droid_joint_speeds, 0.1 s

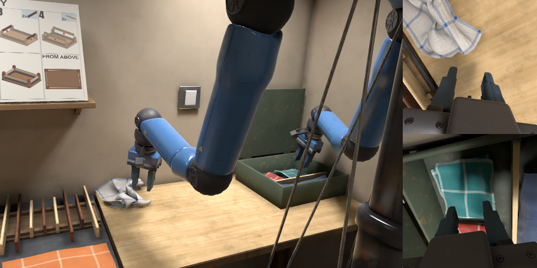R joints 26 17 84 8 -85 64, 564 -416 95, 31 0 -95, -95 -2 -31, 40. L joints 7 11 94 1 -94 -47, 546 269 102, 20 1 -98, -63 -77 -14, 40. Torso joints 755. Base. Camera -424 577 549, 85 -45 -26, -45 -89 5

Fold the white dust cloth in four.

[-0.05, 0.10, -0.03, -0.06, -0.17, 0.06, 0.57, 0.00, 0.01, -0.01, 0.00, 0.00, 0.00, 0.57, -0.001, 0.000, 0.000, 0.00]
